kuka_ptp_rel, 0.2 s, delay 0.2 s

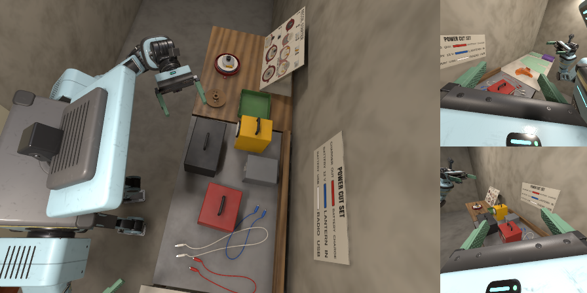R joints 30 52 60 139 -65 75 -15, 318 -338 1266, 70 71 -7, 70 -67 27, 110. L joints 71 60 -6 130 -69 52 -8, 407 182 1289, 40 -91 -9, -92 -40 -6, 110. Torso joints 436. Base. Camera 445 -202 1912, 10 38 -92, 99 0 11

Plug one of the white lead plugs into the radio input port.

R: PTP_REL {A1 -0.02, A2 -0.08, A3 0.07, A4 -0.08, A5 0.05, A6 0.10, A7 -0.10}
L: PTP_REL {A1 0.19, A2 -0.03, A3 -0.19, A4 0.04, A5 -0.14, A6 -0.03, A7 0.15}
SET_base({forward -41.3, left 11.8, turn_left 6.27})
